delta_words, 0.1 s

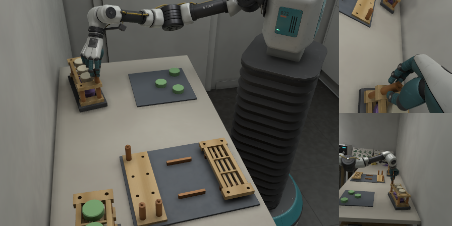R -287 748 1233, -6 100 -4, -13 -5 -99, 16, tips 15 30 124, 24 58 125, 5 62 125, -10 42 56, -22 42 51. Base. Camera 912, 1 61 79, 100 -1 0

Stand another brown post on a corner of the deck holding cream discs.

R up 19 open 24t500488500i500517500m501513500r500499506l501498505 B500500500
